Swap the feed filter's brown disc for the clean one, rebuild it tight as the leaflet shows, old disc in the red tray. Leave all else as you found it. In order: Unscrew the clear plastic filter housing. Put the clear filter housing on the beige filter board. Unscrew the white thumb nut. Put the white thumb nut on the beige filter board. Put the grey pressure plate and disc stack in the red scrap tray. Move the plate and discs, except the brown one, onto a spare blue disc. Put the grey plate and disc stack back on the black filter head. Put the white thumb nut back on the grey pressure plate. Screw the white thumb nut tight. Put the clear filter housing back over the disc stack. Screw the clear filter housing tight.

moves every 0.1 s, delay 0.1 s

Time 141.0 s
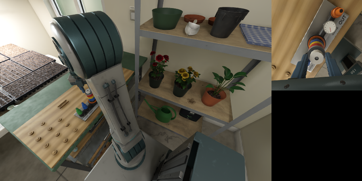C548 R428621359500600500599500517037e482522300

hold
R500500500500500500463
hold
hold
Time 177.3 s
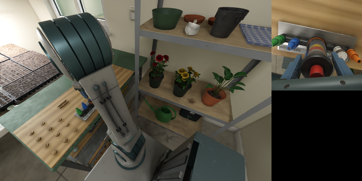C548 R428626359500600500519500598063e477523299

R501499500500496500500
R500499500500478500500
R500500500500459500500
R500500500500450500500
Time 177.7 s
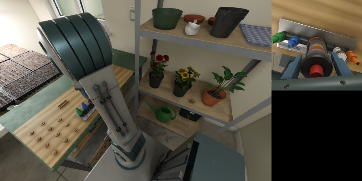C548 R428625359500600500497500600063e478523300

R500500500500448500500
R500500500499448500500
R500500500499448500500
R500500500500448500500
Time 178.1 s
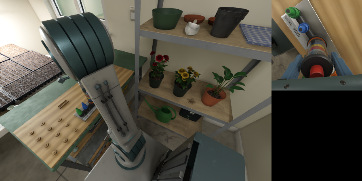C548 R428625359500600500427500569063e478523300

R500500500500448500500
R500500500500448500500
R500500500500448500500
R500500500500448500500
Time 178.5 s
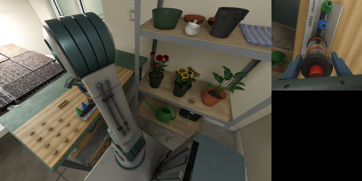C548 R428626359500600500400500497063e479523300

R500500500499448500500
R500500500499448500500
R500500500500448500500
R500500499500448500500
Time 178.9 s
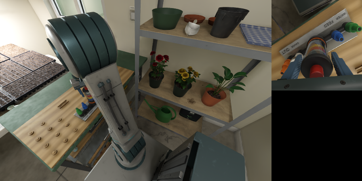C548 R428626359500600500431500427063e480523301

R500500500500448500500
R500500500500448500500
R500500500500448500500
R500500500500448500500
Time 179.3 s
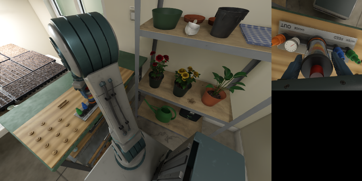C548 R428626359500600500503500400063e480523302

R500500500500448500500
R500500500500448500500
R500500500500448500500e504500504
R500500500500448500500
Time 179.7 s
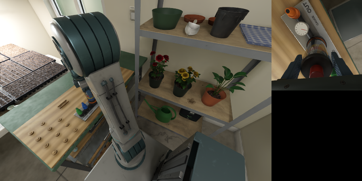C548 R428626359500600500573500431063e482523303

R501500500500452500500
R500500499500470500500
R500500500500489500500
hold
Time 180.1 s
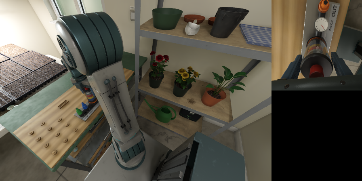C548 R428626359500600500598500481063e482523303

hold
R500499500500501500460
R500499500500500500460
R500500500500500500460
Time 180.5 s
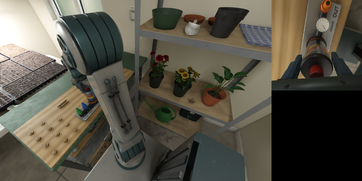C548 R428626359500600500598500481054e482523303

R500500500500500500490
R500500500500504500490
R500500500500522500490
R500500500500541500500
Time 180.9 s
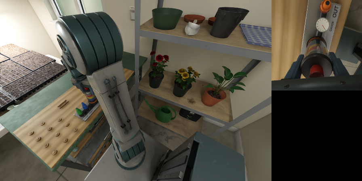C548 R428626359500600500597500475054e482523303

R500500500500550500500
R500500500500552500500
R500500500500552500500
R500500500500552500500
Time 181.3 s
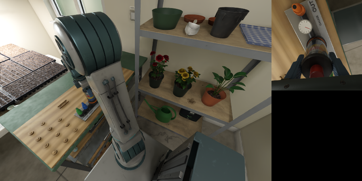C548 R428626359500600500554500416054e481523303

R501500500501552500500
R501500500501552500500
R501500500501552500500
R501500500501552499500
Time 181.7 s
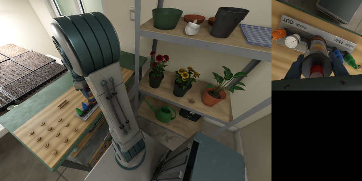C548 R428626359500600500479500402054e481523302

R501500500501552499500
R501500500501552499500
R501500500500552499500
R501500499500552499500
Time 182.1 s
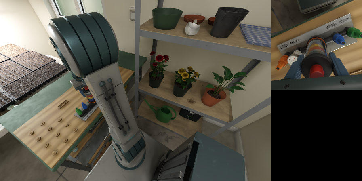C548 R428626359499600500416499446054e480523301

R501500499500553499500
R501500499500553499500
R500500499500552499500
R500500499500552499500
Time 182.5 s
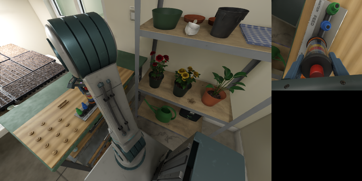C548 R428626359499600500402499522054e479523301

R500500499500552499500
R500500500500552499500
R500500500500552499500
R500500500500552499500
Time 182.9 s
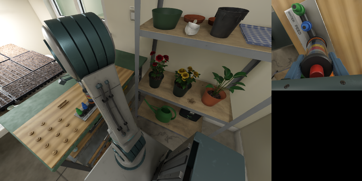C548 R428626359499600500446499584054e478523300

R500500500499552499500
R500500500499548499500
R500500500499530499500
R500500500499511500500
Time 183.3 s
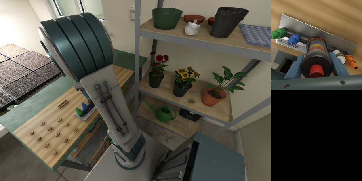C548 R428626359500600501515499599054e478523300

hold
hold
R500500500499500500510
R500500500499500500509
